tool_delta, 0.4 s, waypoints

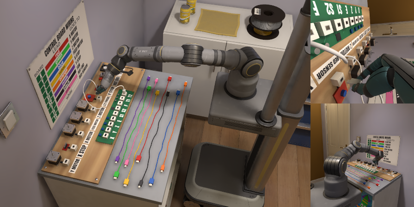R -262 1030 1022, -61 78 11, -25 -6 -97, 2, tips 13 29 105, 13 50 106, 6 37 53. Base. Camera 1960, 0 74 68, 100 0 0

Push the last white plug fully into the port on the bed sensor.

R504500505500500500498t500508498i501492498m500500503 B500500500
